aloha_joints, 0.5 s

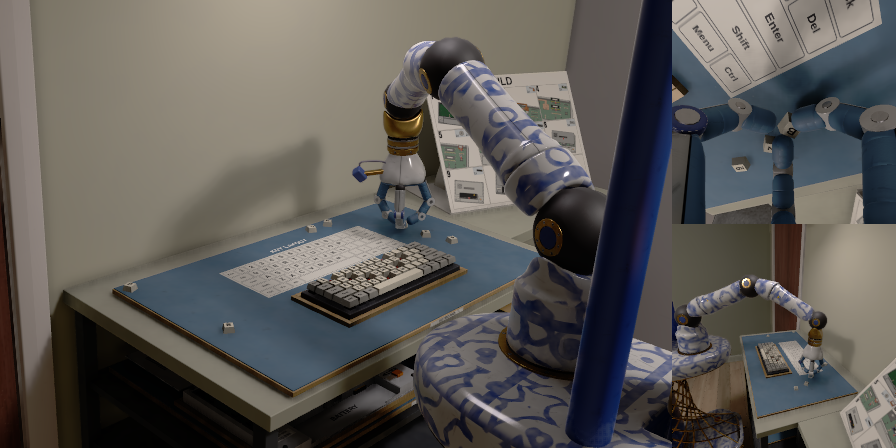R joints 17 59 -26 62 20 65 18, 565 -313 33, -6 -5 -100, 52 -85 1, 16, tips 0 -16 132, 14 7 133, -15 8 133. Torso joints 543. Base. Camera -382 976 635, 61 -71 -36, -74 -67 6
[0.297, 1.032, -0.458, 1.089, 0.350, 1.127, 0.309, 0.11, 0.000, -0.016, 0.132, 0.014, 0.007, 0.133, -0.015, 0.008, 0.133, 0.543, 0.000, 0.000, 0.000]

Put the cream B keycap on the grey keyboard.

[0.241, 0.763, -0.366, 1.468, 0.238, 0.949, -0.243, 0.10, 0.000, -0.016, 0.132, 0.012, 0.007, 0.133, -0.013, 0.007, 0.133, 0.542, 0.000, 0.000, 0.000]
